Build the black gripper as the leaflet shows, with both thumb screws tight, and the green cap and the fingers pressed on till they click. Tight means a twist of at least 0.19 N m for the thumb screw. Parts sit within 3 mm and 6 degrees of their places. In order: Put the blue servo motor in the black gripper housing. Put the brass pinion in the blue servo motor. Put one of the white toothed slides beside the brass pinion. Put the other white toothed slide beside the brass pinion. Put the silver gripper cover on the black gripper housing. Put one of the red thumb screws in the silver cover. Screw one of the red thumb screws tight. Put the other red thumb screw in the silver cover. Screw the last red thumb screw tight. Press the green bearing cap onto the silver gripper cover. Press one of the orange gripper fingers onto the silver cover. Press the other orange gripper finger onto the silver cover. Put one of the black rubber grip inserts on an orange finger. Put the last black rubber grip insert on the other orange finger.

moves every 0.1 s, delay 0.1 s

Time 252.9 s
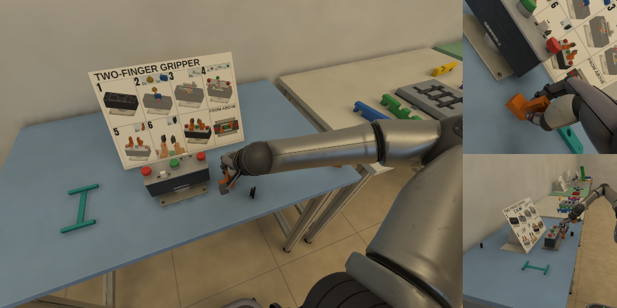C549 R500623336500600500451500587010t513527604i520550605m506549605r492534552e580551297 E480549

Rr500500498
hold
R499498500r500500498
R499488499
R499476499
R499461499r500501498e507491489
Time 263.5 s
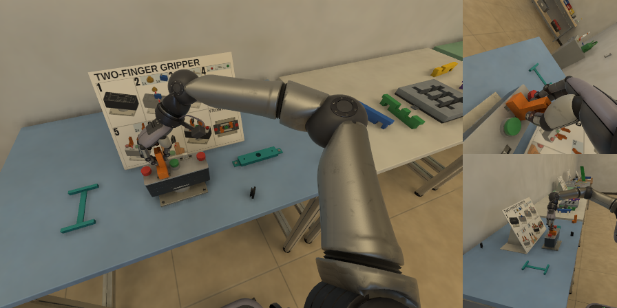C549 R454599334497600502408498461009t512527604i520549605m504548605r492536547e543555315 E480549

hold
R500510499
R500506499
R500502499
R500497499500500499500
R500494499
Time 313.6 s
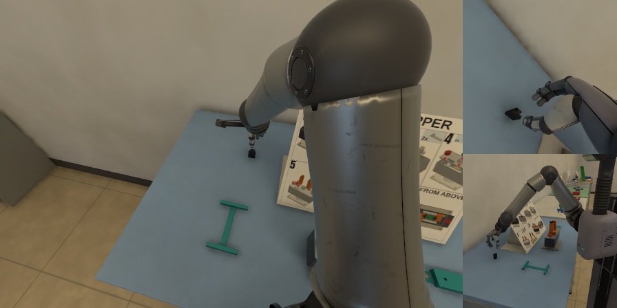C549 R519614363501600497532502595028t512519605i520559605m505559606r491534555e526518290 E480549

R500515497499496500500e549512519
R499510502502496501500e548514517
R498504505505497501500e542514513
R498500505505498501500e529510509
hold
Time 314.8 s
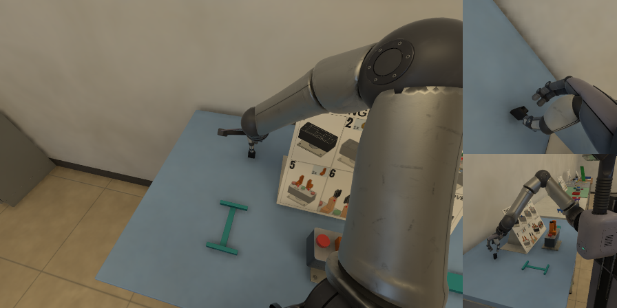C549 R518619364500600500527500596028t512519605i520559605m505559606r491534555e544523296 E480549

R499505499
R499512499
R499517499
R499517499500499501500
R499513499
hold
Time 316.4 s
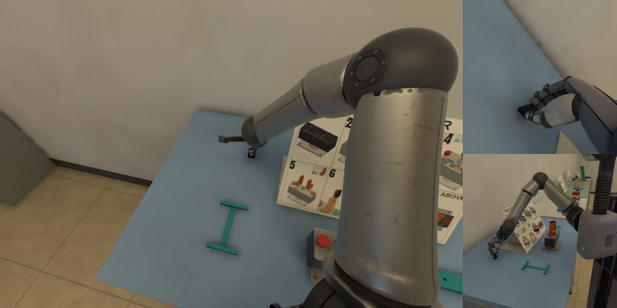C549 R518625364500600500527500596010t513527605i520549606m505550606r491534555e543526299 E480549

Rt501515495i499497498m500494497
Ri499495498r500500497
Rm499493497
Rt501512496r500500498
Rr500500498
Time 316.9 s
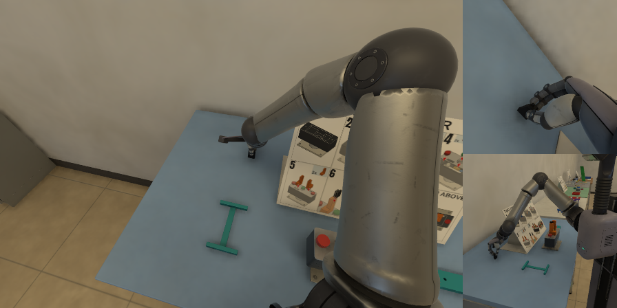C549 R518625364500600500527500596009t513529604i520550605m506550606r491534552e543526299 E480549

hold
Rr500500498
hold
R499497499r500501498
R499488498500502500500
R499476496500504500500
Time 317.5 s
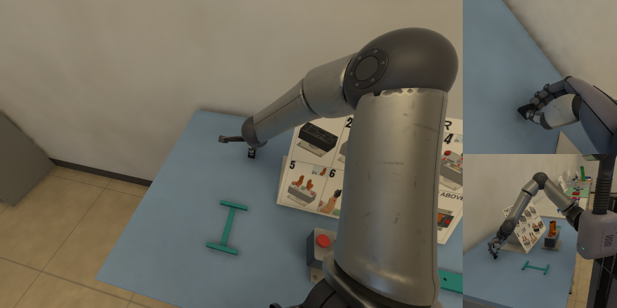C549 R518624364499600500527500596008t513529604i520550605m505549605r491535549e543526299 E480549

R499465491500509500500r500501498
R499458485500515500500e504480476
R499456479500520500500e502479474
R499456476500523500500e500480473
R499457475499525499500e497480474
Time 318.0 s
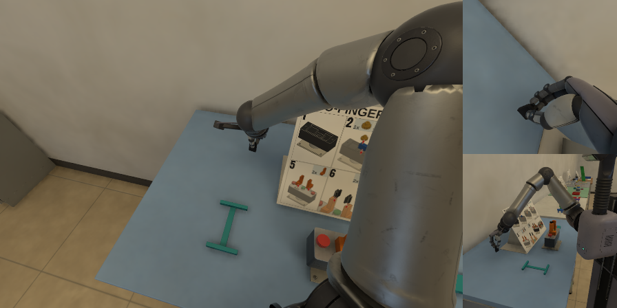C549 R518611360499600500542500591008t513529604i520550605m505549605r491535547e543520292 E480549

R498457474499526499500e495482474
R498456474499526499500e495484475
R498456474500526500500
R499456475500526500500
R499456475500526500500
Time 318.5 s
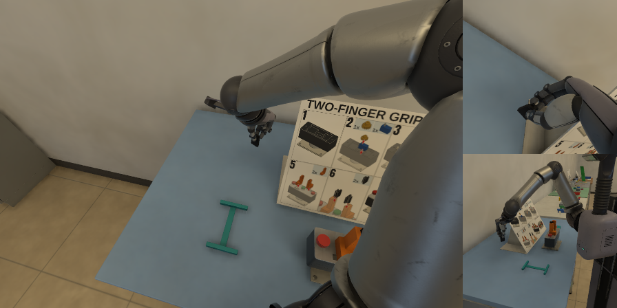C549 R518594350500600500571500571008t513529604i520550605m505549605r491535547e542513282 E480549

R498457475499526500500
R498459476499525500500e493491481
R498465479499521500500e494493485
R499472484500517500500e496495489
R499483490
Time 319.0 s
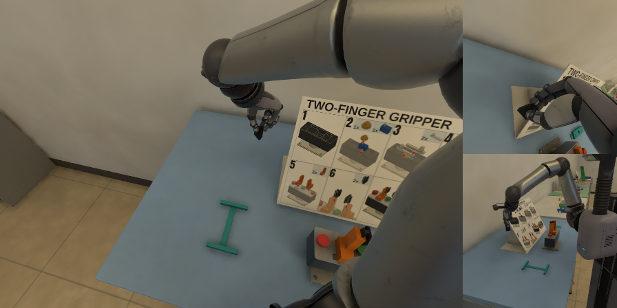C549 R518578340499600500591501542008t513529604i520550605m505549605r491535547e539508272 E480549

R499491495
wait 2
R499499499
hold
B500500499
B497501493
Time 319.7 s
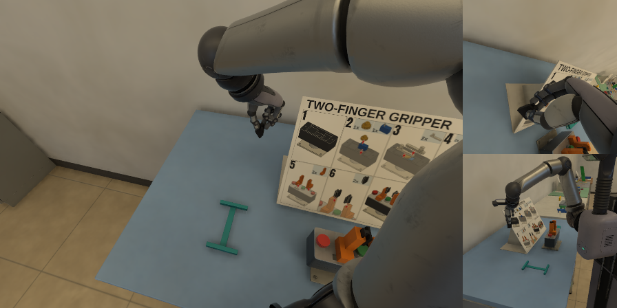C549 R518575339499600500593501538008t513529604i520550605m505549605r491535547e538508271 E480549

B493504481
Rt500512496r500501500 B488507467
B484510454
B480512442
B476514433
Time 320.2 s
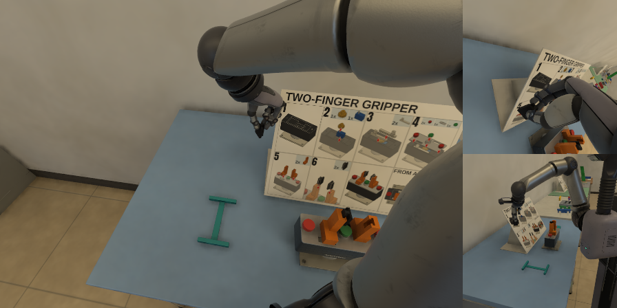C549 R518576339499600500593501538008t513529604i520550605m505549605r491536547e538508271 E480549

B474515427
B473516423
B473516421
B474516423
B475515428
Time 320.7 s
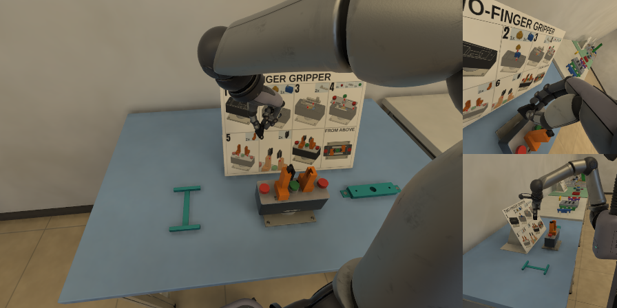C549 R518575339499600500593501538008t513529604i520550605m505549605r491536547e538508272 E480549

B478514436
B481512445
B485509457
B489506470
B494503484
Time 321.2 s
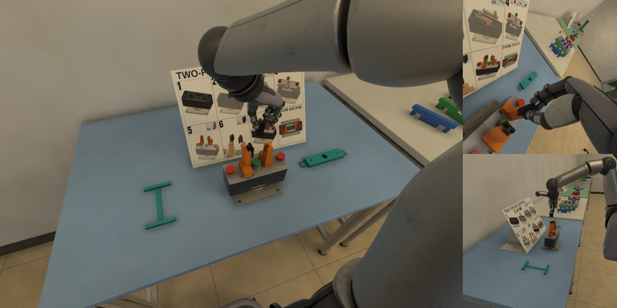C549 R518575339499600500593501538008t513529604i520550605m505549605r491536547e538508273 E480549

hold
hold
hold
hold
hold
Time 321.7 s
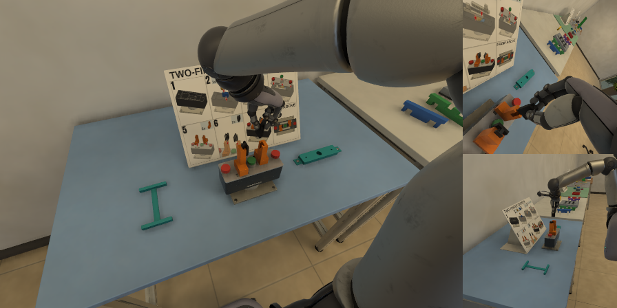C549 R518576339499600500593501538008t513529604i520550605m505549605r491536547e538508271 E480549

R500505498501501499500
R501511498502501498500
R502516498502501498500
R502516498502501498500
R501511499
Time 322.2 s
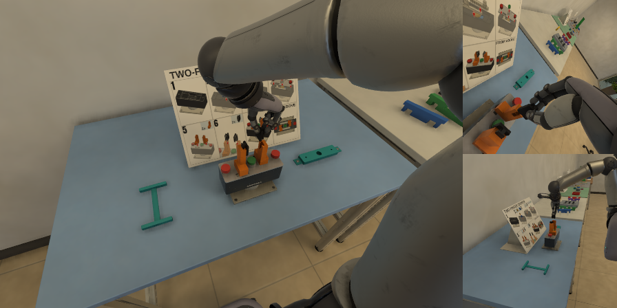C549 R518580339501600502593498537008t513529604i520550605m505549605r491536547e537508272 E480549

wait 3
R499500499
hold
hold
R500500500
R501500500500501500500
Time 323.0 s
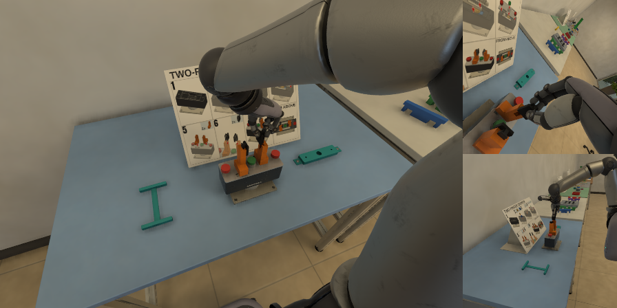C549 R519581339502600503593497537008t513529604i520550605m505549605r491536547e536508272 E480549

R501501500
R501503499
R500504499
R499505499
R499505499
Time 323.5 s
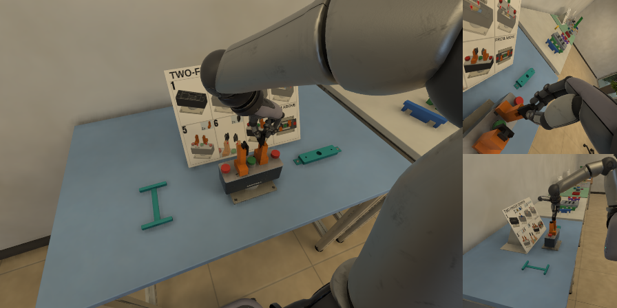C549 R519583339502600503593498536008t513529604i520550605m505549605r491536547e536508272 E480549

R499505499
hold
hold
hold
hold
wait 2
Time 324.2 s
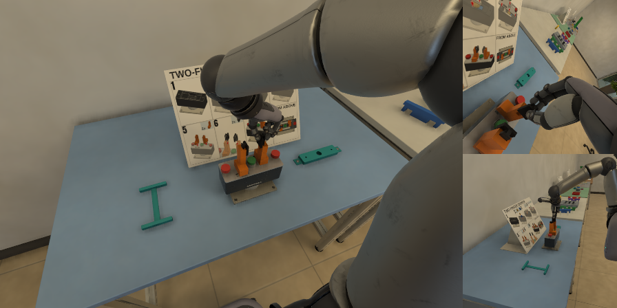C549 R519584339502600503593498536008t513529604i520550605m505549605r491536547e535508273 E480549

R499500500
hold
Rt500511497i499494498m500494498
R499500500
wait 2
R500502500
R500505500
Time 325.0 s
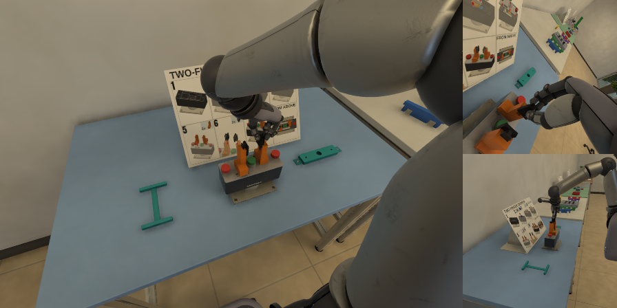C549 R519584339502600503593498536009t512528605i520550605m505549606r491536547e535508273 E480549

R500508500
R500509500499501499500e499503507
R500510500
R499509500
R499507500
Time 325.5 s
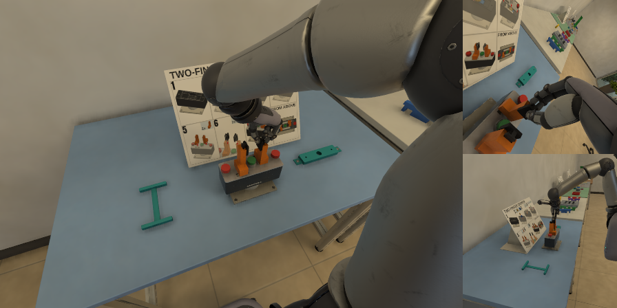C549 R519588339502600502594497535009t512528605i520550605m505549606r491536547e535509275 E480549

Rt500509498i499496499m500495498
Rt500503499i500499499m500498499
Rt500499500i500501500m500501500
Rt500498500i500503500m500503500
Rt500497499i500504500m500504500
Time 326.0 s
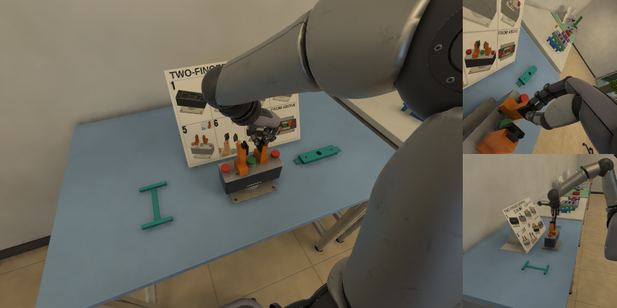C549 R519589339503600502594497535012t512526605i520551605m505550605r491536547e534509276 E480549

Rt500496499i500505500m500505500
Rt500496500i500507501m500508501r500499504
Ri500507501m500508501r500497505
Rm500507500r500498506
Ri500505500m500505500r500499505
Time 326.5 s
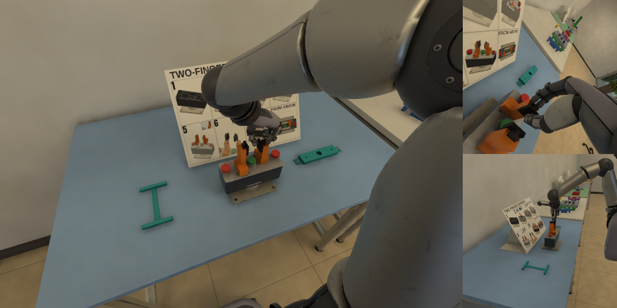C549 R519589339503600502594497535024t512522605i520559606m505558605r491534551e534509276 E480549

Ri500499500m500501500
Ri500497500m500498501r500500502
Rm500497500
Rr500500501
hold
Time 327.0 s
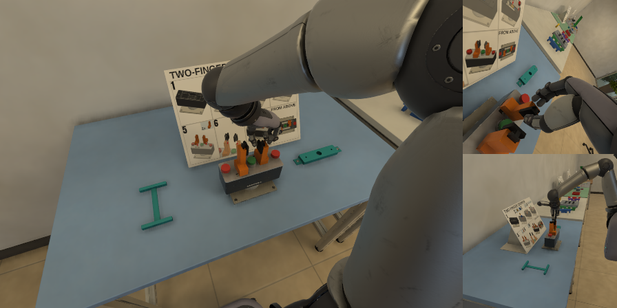C549 R519589339502600502594497535023t512522605i520557606m505558605r491534555e534509276 E480549

Rm500499500
hold
hold
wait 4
R500488499499500501500
R500475499t501497500i500503500m500504500
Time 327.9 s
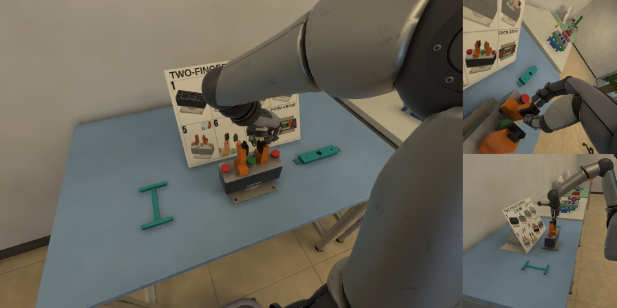C549 R519589339502600501594497535022t512522605i520557606m505557605r491534555e534509275 E480549

R500460499499500502500t501488500i500512500m500512500e513495487
R499451499t500480500i500520500m500520500e513495486
R499452499t500475500i500525500m500525500
R499459499t500478498i500520499m500523499
R499474499t500485498
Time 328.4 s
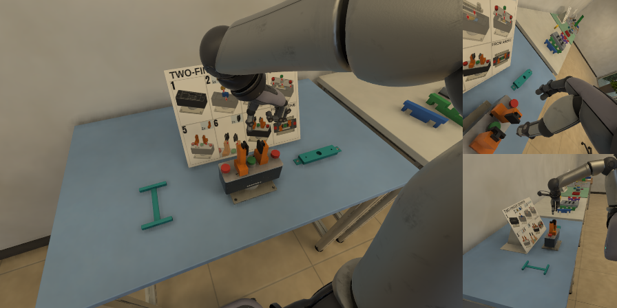C549 R519574339500600501594499535067t512500606i520580606m505579606r491534555e538508271 E480549

R499486499i500506498
Rt500497499m500502500
hold
hold
hold
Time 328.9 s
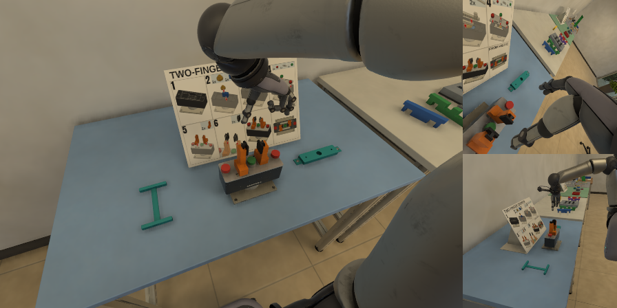C549 R519569339501600500594499535081t513490603i520589604m505590605r491534555e539507269 E480549

hold
hold
hold
hold
hold
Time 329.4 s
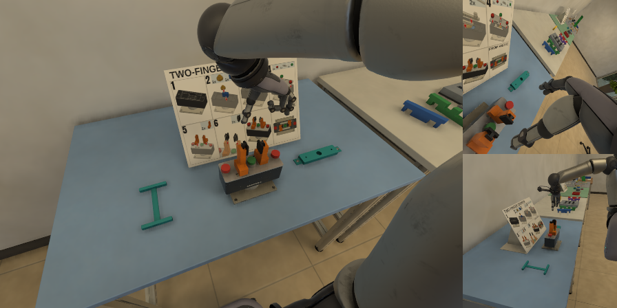C549 R519569339501600500594499535081t513490603i520589604m505590605r491534555e539507269 E480549

hold
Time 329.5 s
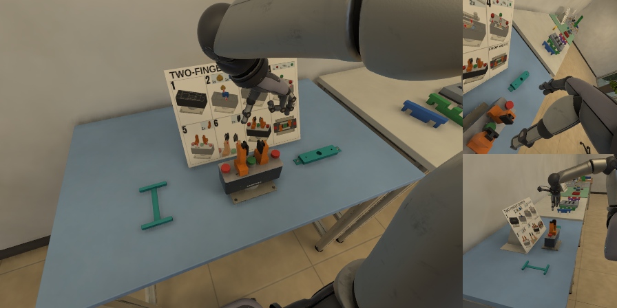C549 R519569339501600500594499535081t513490603i520589604m505590605r491534555e539507269 E480549

hold
hold
hold
hold
hold
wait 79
done
